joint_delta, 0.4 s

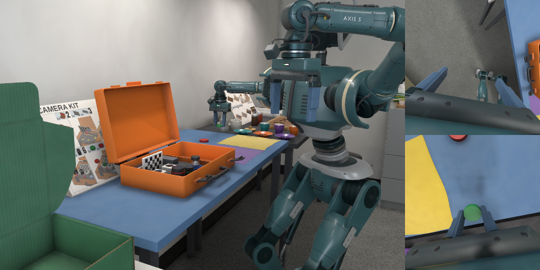R joints 96 136 -94 92 -94 90 -79, 46 -683 64, 0 0 -100, 57 -82 0, 37. L joints -30 134 38 85 126 -93 21, 461 352 299, 0 0 -100, 0 -100 0, 110. Torso joints 343. Base. Camera 1009 965 417, -45 -87 -21, -89 46 1

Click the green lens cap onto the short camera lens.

R497488534607511542617493 L499499500501499501501500 T501 B500500500
